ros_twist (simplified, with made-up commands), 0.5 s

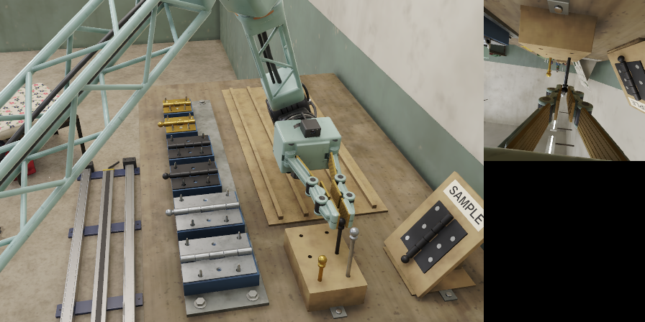R 298 -584 121, -100 0 -7, 0 -100 0, 14. Base. Camera -305 -300 659, 82 -15 -56, -18 -98 1

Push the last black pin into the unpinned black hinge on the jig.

twist: {linear: {x: 0.000, y: 0.000, z: 0.031}, angular: {x: 0.00, y: 0.00, z: 0.00}}
gripper: {position: 0.000}
cmd_vel: {linear: {x: 0.000, y: 0.000}, angular: {z: 0.000}}
